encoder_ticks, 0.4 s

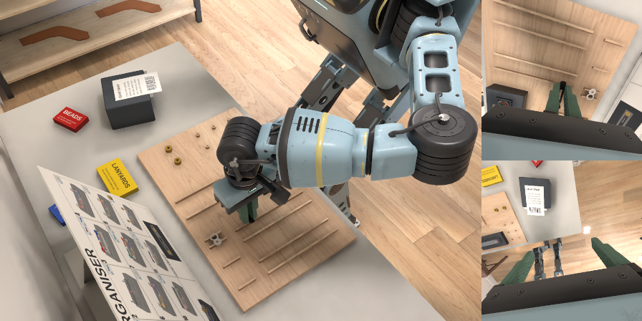R joints 160 49 -95 103 121 -107 59, 438 -249 339, 0 0 -100, 0 -100 0, 110. L joints 128 52 -103 100 91 -84 140, 529 302 60, -2 5 -100, 100 5 -2, 10. Torso joints 340. Base. Camera 800 732 860, -33 -54 -78, -84 55 -3
3871,2602,973,3225,3428,826,2715,110,3503,2636,881,3181,3088,1087,3641,10,340,0,0,2048

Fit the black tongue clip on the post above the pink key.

3874,2602,974,3224,3429,824,2715,110,3519,2636,892,3273,3097,1078,3169,0,338,0,0,2048
